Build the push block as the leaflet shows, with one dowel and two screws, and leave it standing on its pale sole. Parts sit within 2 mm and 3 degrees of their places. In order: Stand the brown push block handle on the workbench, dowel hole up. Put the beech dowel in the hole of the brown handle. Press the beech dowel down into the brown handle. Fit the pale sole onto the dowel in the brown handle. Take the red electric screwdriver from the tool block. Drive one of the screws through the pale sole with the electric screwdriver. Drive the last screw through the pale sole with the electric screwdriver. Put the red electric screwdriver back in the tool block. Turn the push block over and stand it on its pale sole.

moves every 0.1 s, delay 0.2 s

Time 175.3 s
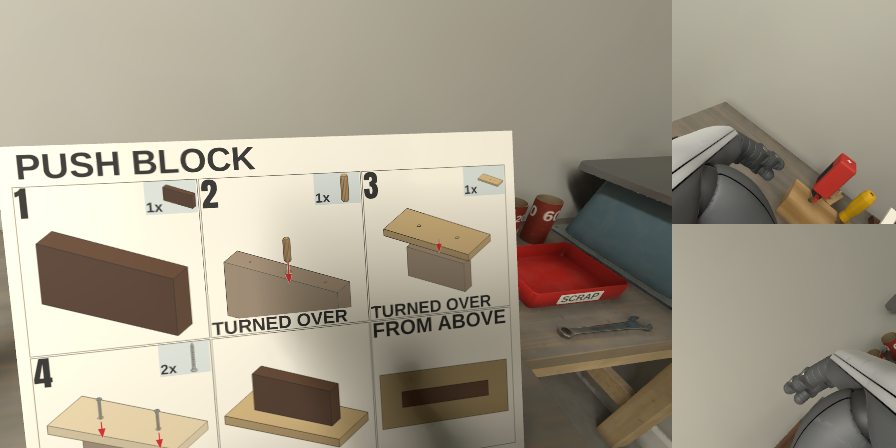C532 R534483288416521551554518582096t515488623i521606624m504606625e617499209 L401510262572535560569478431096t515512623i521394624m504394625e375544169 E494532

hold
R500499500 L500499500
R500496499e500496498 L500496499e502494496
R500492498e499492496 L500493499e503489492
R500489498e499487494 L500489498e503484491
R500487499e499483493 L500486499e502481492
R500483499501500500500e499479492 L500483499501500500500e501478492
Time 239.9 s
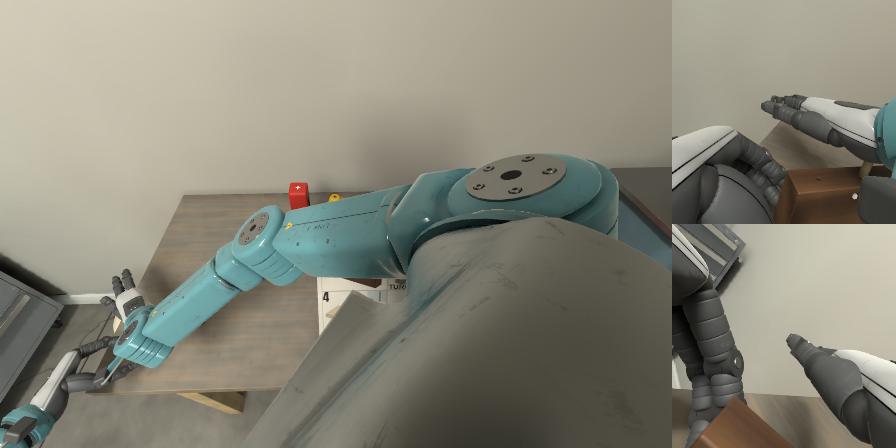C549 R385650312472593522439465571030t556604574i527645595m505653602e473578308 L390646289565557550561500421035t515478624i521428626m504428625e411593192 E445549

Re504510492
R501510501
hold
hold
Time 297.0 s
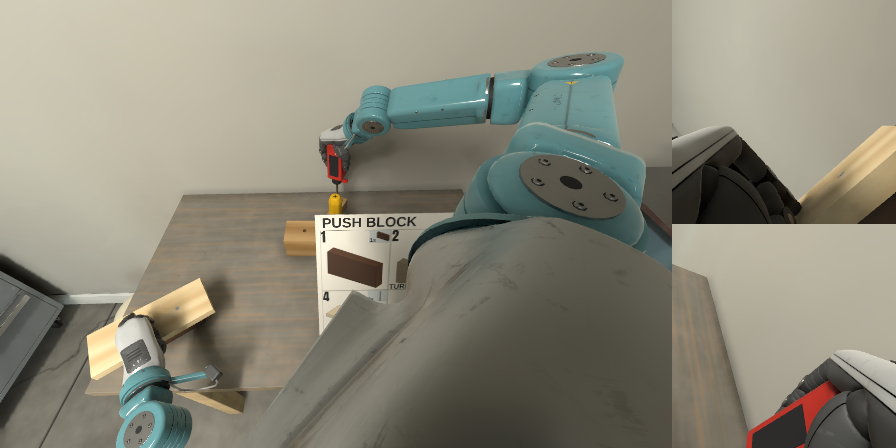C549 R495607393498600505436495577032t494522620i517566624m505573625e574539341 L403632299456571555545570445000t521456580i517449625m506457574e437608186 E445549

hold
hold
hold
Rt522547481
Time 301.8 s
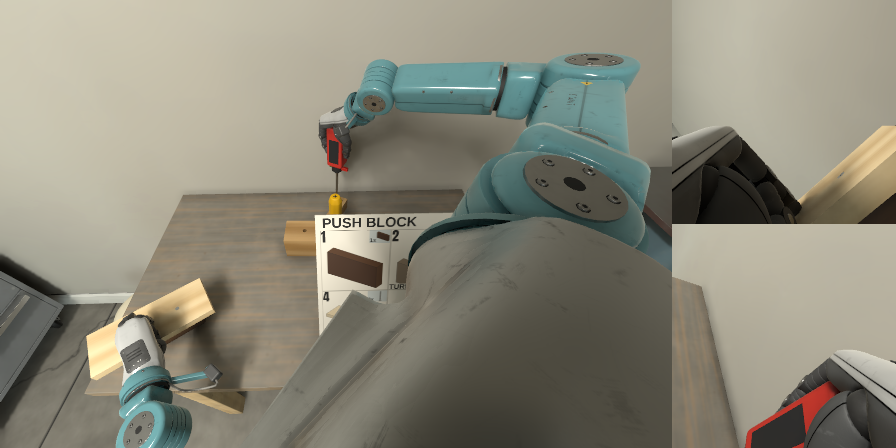C549 R495596393498600505436495577033t495522621i517566624m505573625e576538340 L403632299456571555545570445000t521456580i517449625m506457574e437608186 E445549

Li500502499
Li500502499
R493499498501499501500t519542485i503477491m500485494 Li500502499
R482498495501497502500t517537489i503480493m500487495 Li500502499
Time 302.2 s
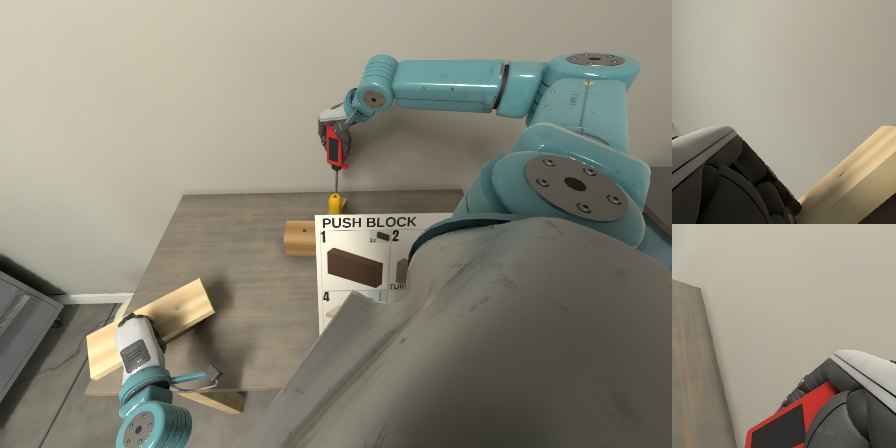C549 R495595393498600505436495577033t495522621i517566624m505573625e576538340 L403632299456571555545570445000t521456580i517449625m506457574e437608186 E445549

R468497492502494503500t516533491i502482494m500488496 Li500502499
R455496490503491505500t514531493i501484495 Li500502499
R449496487504490506500t512529493i500485495m500489496 Li500502499
R447496486504490506500t511528494i500486496m500490497 Li500502499
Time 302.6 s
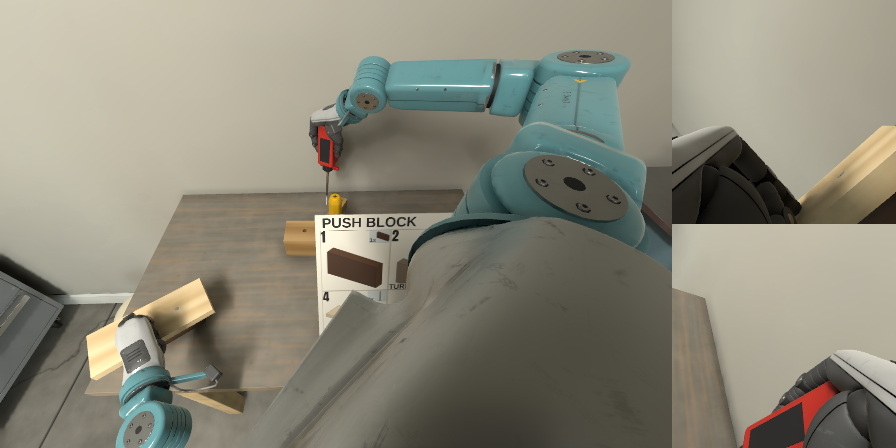C549 R488594391495600506433492574034t498521622i520567624m506573625e573538342 L403632299456571555545570445000t521456580i517449625m506457574e437608186 E445549

R447496483504491505500t510527494 Li500502499
R447495481504493505500t509527494i499487496m499491497 Li500502499
R448494477503495504500t509526494 Li500502499
R451494474502497503500t508526494i499487496e462497512 Li500502499
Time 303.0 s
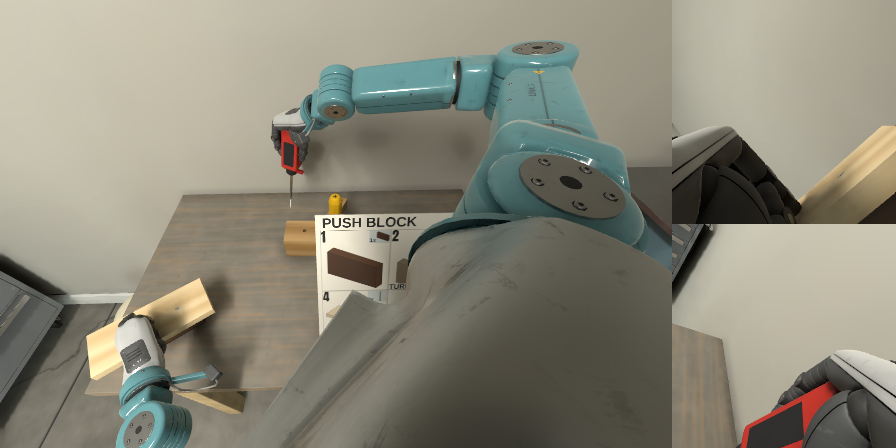C549 R466593385486598511424482563034t500521622i521567625m507573625e561537349 L403632299456571555545570445000t521456580i517449625m506457574e437608186 E445549

R453494470502500503500 Li500502499
R455493467502502502500t507525494m500492497 Li500502499
R456494464501504501500 Li500502499
R458493463500505500500e451498503 Li500502499
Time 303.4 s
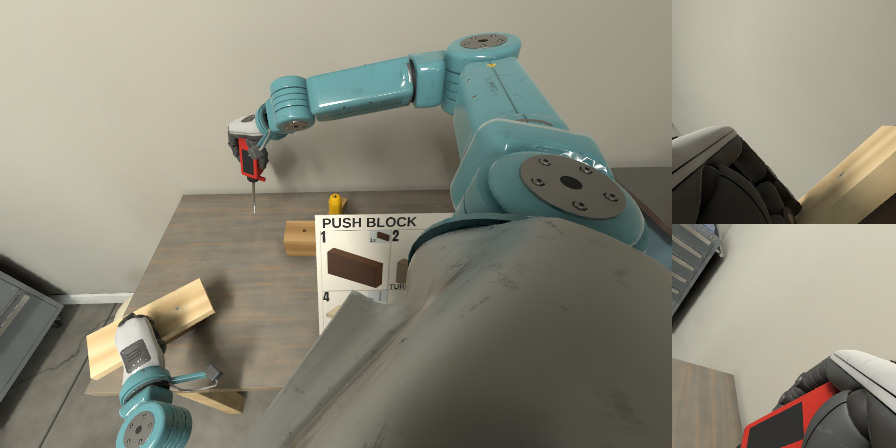C549 R444590375480597514423476559035t499521622i521567625m506573625e545537354 L403632299456571555545570445000t521456580i517449625m506457574e437608186 E445549

R459493461500506500500e447496499 Li500502499
R459492461500506500500e446496495 Li500502499
R460491460500504500500e447497491 Li500502499
R462491460e449496487 Li500502499
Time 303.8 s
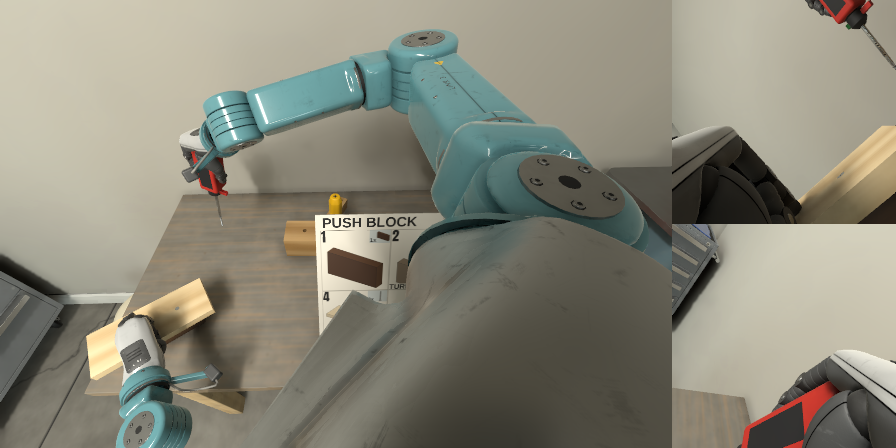C549 R427588359481597516427475564034t499521622i521567625m507573625e524536355 L403632299456571555545570445000t521456580i517449625m506457574e437608186 E445549

R463489459501499500500e452495484 Li500502499
R464487458501497500500e454494481 Li500502499
R467486457501494499500e460494481 Li500502499
R469486456501492498500t507524495i499488496m499492498e463492479
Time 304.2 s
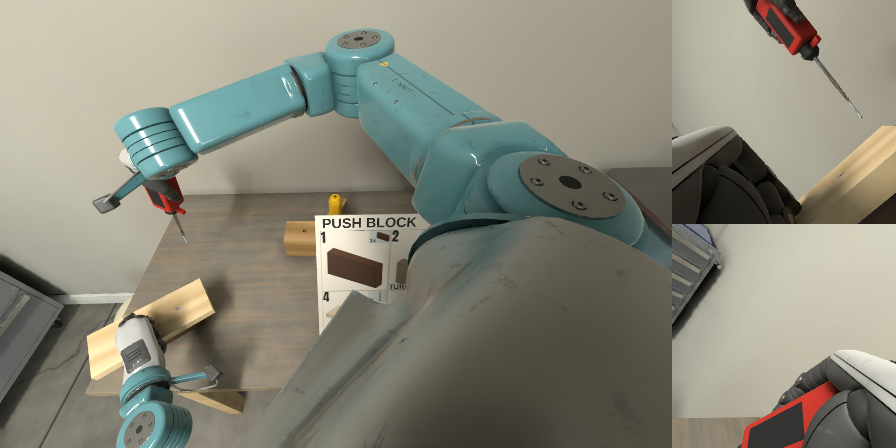C549 R410584342481597517429475566034t499521622i521567625m507573625e502535350 L403633299456571555545570445000t521456580i517449625m506457574e437608186 E445549

R473487454500488497500e469491480
R476489451499485496500e474491481 Li500502499
R482493449497481494500e477494482 Li500502499
R487495447496478492500e480495483
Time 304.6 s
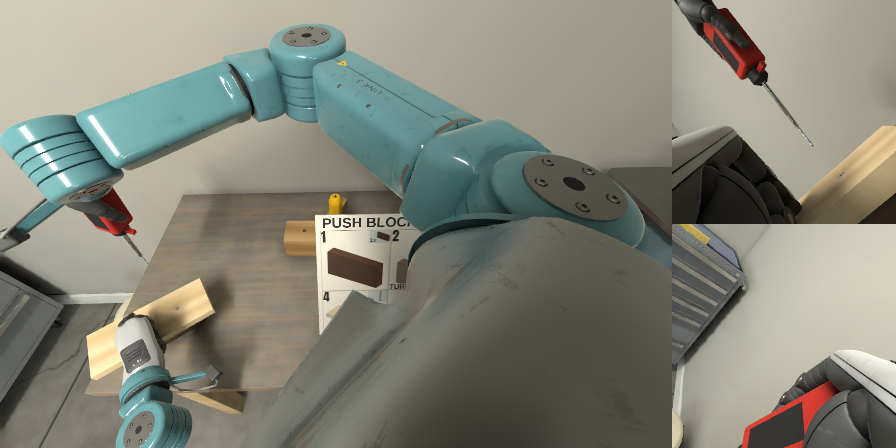C549 R397579323482597515422477557034t498521622i520567625m507574625e487532342 L403632299456571555545570445000t521456580i517449625m506457574e437608186 E445549

R491499449496477491500e484497485
R493505454496478492500e483500484 Li500502499
R495512466497484494500 Li500502499
R497519484498492497500
